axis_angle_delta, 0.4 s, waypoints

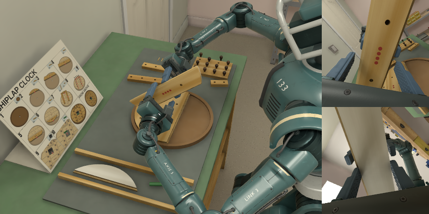R 450 -7 266, 0 100 0, -64 0 -77, 58. L 472 25 255, 0 -100 0, -65 0 -76, 79. Base. Camera 244 915 1054, 19 -71 -68, -97 -24 -1

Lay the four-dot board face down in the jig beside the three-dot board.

right position: 0.0 0.0 0.0; rotation: 0.83 -0.56 0.07 0.1; gripper: 4.8
left position: 0.0 -0.5 0.0; rotation: 0.24 -0.21 0.95 0.1
base: 0.0 0.0 0.0
